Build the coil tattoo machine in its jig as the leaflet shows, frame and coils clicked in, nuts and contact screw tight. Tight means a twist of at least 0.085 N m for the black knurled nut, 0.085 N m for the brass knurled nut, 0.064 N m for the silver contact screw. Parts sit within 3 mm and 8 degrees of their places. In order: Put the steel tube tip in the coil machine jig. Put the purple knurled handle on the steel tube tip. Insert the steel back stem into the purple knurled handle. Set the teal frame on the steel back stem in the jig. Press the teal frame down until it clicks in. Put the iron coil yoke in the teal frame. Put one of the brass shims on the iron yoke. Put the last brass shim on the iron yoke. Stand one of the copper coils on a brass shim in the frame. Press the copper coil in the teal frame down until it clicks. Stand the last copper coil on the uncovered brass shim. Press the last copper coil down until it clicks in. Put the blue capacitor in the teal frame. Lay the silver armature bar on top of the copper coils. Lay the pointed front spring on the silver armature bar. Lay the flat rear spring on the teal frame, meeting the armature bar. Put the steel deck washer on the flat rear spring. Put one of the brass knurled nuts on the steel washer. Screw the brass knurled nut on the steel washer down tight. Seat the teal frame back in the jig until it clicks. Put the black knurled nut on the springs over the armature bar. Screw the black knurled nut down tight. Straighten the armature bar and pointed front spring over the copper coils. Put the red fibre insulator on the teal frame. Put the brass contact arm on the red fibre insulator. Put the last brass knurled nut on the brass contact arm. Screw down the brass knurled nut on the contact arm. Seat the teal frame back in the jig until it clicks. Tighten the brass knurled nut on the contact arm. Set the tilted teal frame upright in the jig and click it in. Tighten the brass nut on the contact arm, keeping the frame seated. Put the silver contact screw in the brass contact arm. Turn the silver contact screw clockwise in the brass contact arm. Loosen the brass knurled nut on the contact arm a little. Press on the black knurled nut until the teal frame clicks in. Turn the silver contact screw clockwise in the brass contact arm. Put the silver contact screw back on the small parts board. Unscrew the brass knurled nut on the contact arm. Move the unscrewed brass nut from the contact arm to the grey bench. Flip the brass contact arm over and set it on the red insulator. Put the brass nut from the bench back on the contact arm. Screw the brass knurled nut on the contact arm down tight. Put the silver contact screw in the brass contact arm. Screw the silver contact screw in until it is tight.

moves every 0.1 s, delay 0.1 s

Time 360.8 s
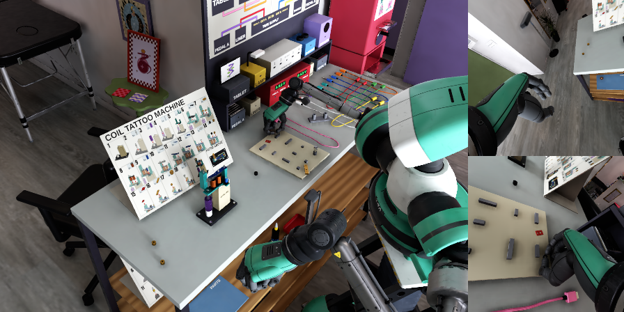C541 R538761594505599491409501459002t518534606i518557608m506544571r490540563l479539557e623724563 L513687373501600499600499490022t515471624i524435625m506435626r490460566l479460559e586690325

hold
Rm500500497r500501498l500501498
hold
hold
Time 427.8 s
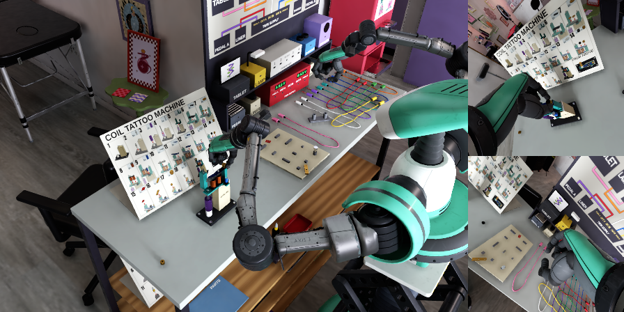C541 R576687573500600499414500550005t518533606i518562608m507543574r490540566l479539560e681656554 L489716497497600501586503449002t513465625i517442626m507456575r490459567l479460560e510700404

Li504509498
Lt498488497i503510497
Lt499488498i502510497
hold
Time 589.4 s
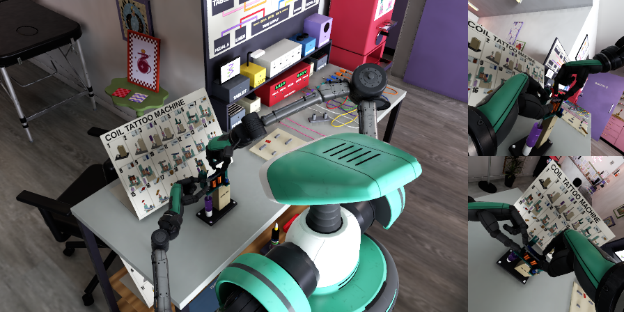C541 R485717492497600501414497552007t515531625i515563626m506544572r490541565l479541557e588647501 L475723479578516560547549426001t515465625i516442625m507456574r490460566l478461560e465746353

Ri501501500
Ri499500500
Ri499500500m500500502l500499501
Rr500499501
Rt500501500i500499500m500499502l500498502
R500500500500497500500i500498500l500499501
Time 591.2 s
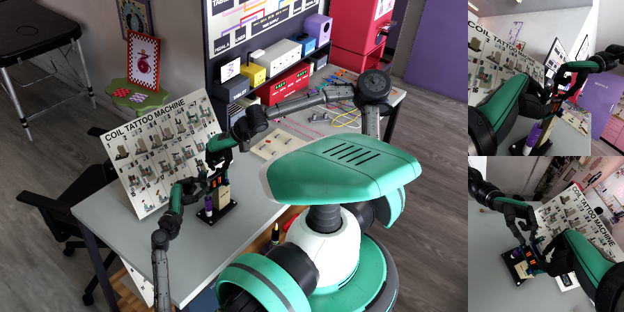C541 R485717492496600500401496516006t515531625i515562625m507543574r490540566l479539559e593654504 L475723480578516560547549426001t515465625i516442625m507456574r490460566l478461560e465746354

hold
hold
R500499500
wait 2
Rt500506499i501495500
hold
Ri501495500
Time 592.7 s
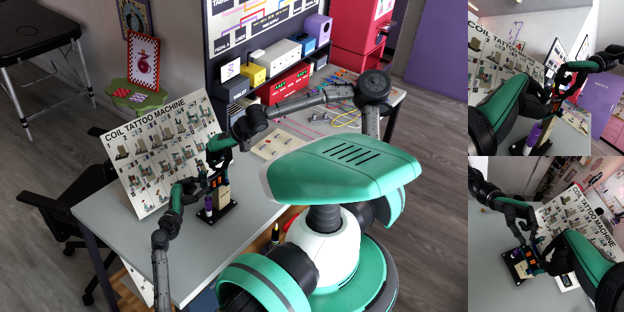C541 R485717492496600500401496515002t515534624i516558625m507543571r491540562l479539556e593654504 L475723480578516560547549426001t515465625i516442625m507456574r490460566l478461560e465746354

Rm500500497r499501498l500501498
Rl500501499
Ri500496499m500500499
Rt500507498i500494498m500500501r500501501l500500501
Rt501511497i501490497m500501500r500501500
Rt501513496i502487496m500501498r500501498l500500499
Rt501513496m500500497l500501498
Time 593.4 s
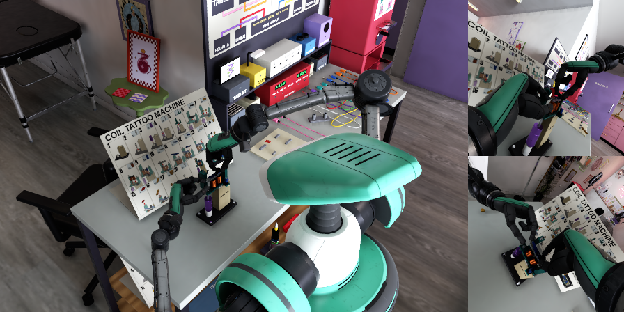C541 R485717492496600500401496515002t515534624i516559625m507544568r490541560l478541554e593654504 L475723480578516560547549426001t515465625i516442625m507456574r490460566l478461560e465746354

Rm500500497r500501497
Rl500501498
Rt502513496m500501498r500501498
hold
hold
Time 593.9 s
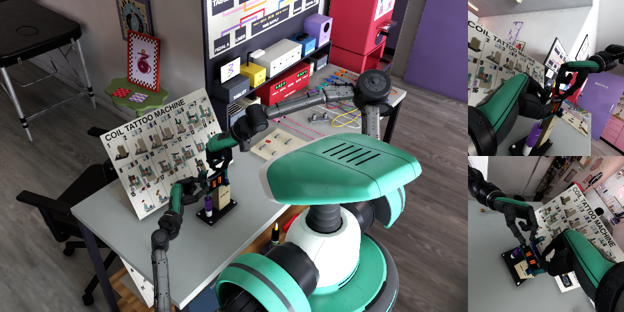C541 R485717492496600500401496515002t515534624i516558625m507545563r490543556l478542551e593654504 L475723480578516560547549426001t515465625i516442625m507456574r490460566l478461560e465746354

hold
hold
R501499499
hold
hold
R500499499
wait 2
R500499499500506500500t501514496i502487495e499500500
R500499499500512500500t501514495i502486494
R500499499500516500500t502516495i503484494
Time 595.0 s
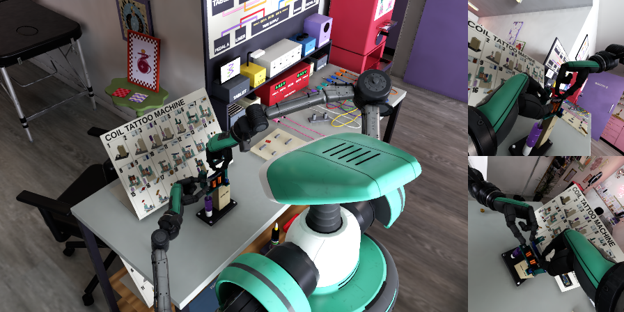C541 R485717492496600500402496518002t516535624i516558626m507545563r490543556l478542551e593654504 L475723480578516560547549426001t515465625i516442625m507456574r490460566l478461560e465746354

R500499500500515500500t502519493i503482493
R500499500500510500500t503519493
Rt504520492i504481492
hold
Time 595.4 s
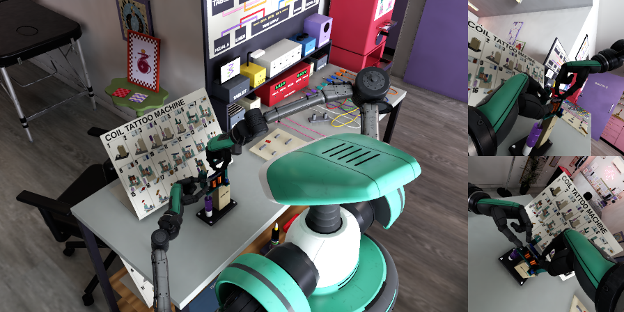C541 R485717492496600501407496536001t514535624i516558625m507545563r490543556l478542551e591651503 L475723480578516560547549426001t515465625i516442625m507456574r490460566l478461560e464746354

Rt505521492i503480492
R500499499t505523491i500477490
R500499499500504500500t506526489i500474487
R501499499500511500500t506527488
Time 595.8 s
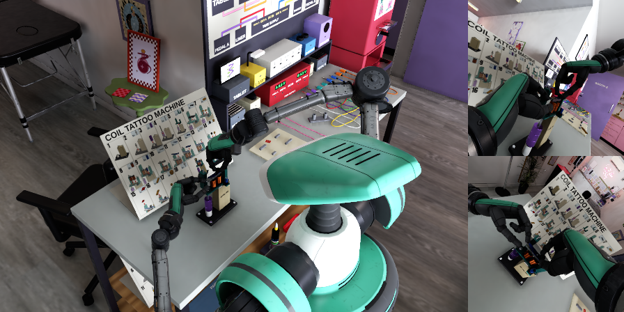C541 R485717492496600501407496537001t514536624i520557626m507545563r490543556l478542551e591651503 L475723480578516560547549426001t515465625i516442625m507456574r490460566l478461560e464746354

R501499500500513500500t507527488
R501499500500508500500
hold
hold
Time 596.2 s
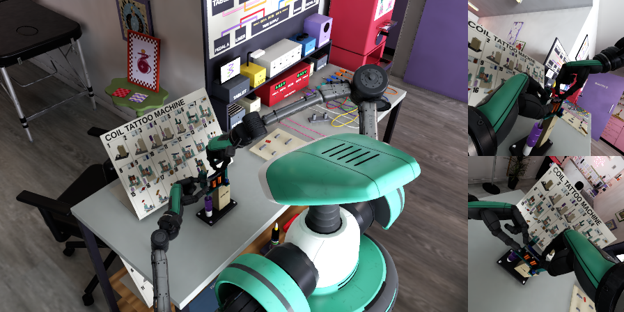C541 R485717492496600501413496549001t514536624i516558625m507545563r490543556l478542551e589648502 L474723479578516560547549426001t515465625i516442625m507456574r490460566l478461560e464746353

hold
R501499500500508500500
R500499500500515500500
R500499500501513500500
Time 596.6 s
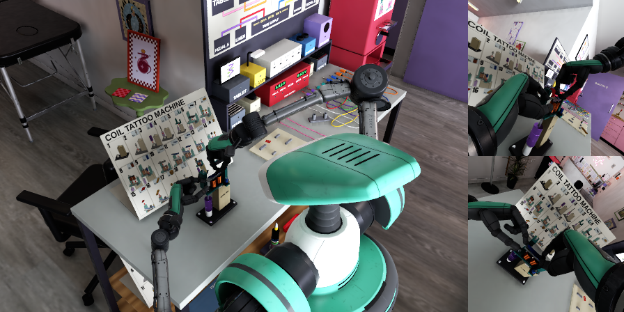C541 R485717492496600501414496552001t514536624i516558625m507545563r490543556l478542551e589648501 L475723480578516560547549426001t515465625i516442625m507456574r490460566l478461560e464746353

hold
hold
Rt508528488i505475488
hold
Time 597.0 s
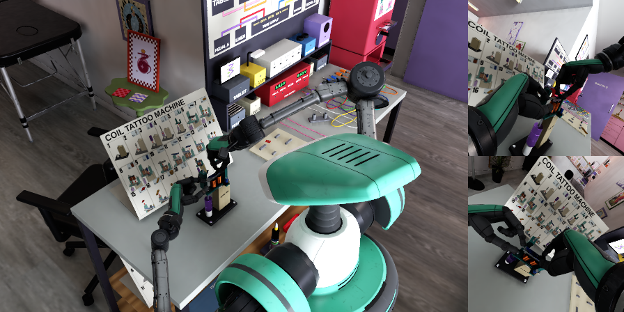C541 R485717492496600502421496561001t514535624i516557625m507545563r490543556l478542551e586645500 L475723480578516560547549426001t515465625i516442625m507456574r490460566l478461560e464746353

R500499499500504500500
R500499498500512500500e490497499
R499499497500513500500t506525490i504478490
R498499497500508500500t506527488i505475488
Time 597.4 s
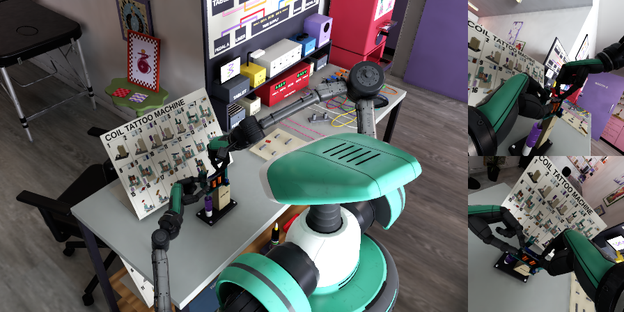C541 R486717493497600503425496566000t516536624i516557625m507545563r490543556l478542551e584645500 L475723480578516560547549426001t515465625i516441625m507456574r490460566l478461560e464746354

hold
hold
hold
R500500499
hold
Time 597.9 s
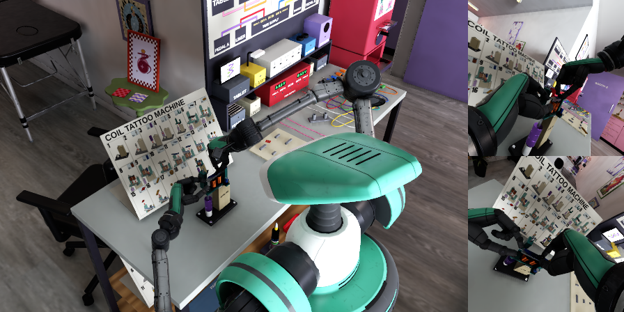C541 R486717493497600503430496571000t515536624i516557625m507545563r490543556l478542551e582644499 L475723480578516560547549426001t515465625i516441625m507456574r490460566l478461560e465746354

R499499499
hold
R500500500
hold
hold
